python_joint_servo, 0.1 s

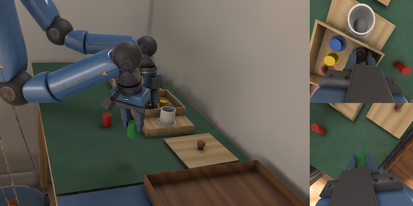R joints 28 4 117 19 -114 -65, 441 -335 111, 22 22 -95, 72 -70 1, 31. L joints -29 33 62 9 -85 -44, 578 -96 42, 8 -23 -97, -95 -31 -1, 31. Torso joints 657. Base. Camera 156 -1178 563, 35 85 -39, 94 -33 11
right.servo_j([0.492, 0.070, 2.036, 0.328, -1.992, -1.142])
right.gripper.move(0.031)
left.servo_j([-0.498, 0.570, 1.091, 0.164, -1.478, -0.762])
left.gripper.move(0.031)
torso.move(0.657)
base.move(0.000, 0.000, 0.000)

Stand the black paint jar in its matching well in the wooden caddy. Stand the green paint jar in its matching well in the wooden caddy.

right.gripper.move(0.028)
left.servo_j([-0.498, 0.571, 1.081, 0.164, -1.469, -0.762])
left.gripper.move(0.027)
